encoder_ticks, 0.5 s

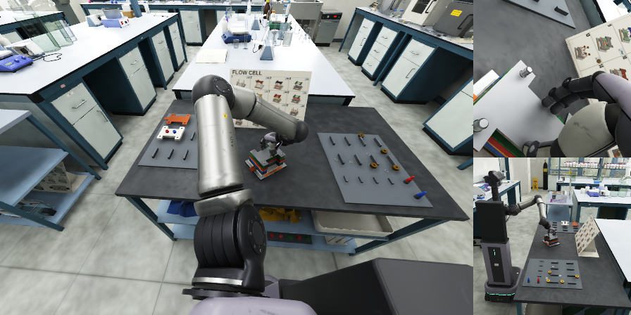R joints 147 57 -114 109 106 -75 -125, -43 -569 93, 0 -1 -100, 55 -84 0, 41, tips 12 12 104, 20 65 105, 6 67 105, -8 36 47. Torso joints 712. Base. Head -86 49. Camera 55 -81 602, 5 -66 -75, -100 -7 0
3718,2698,750,3289,3253,1196,621,41,12,12,104,20,65,105,6,67,105,-8,36,47,712,0,0,2048,1071,2603

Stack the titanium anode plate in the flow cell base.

3724,2716,764,3284,3268,1208,603,26,13,29,101,19,59,104,5,58,103,-8,36,47,712,0,0,2048,1072,2603
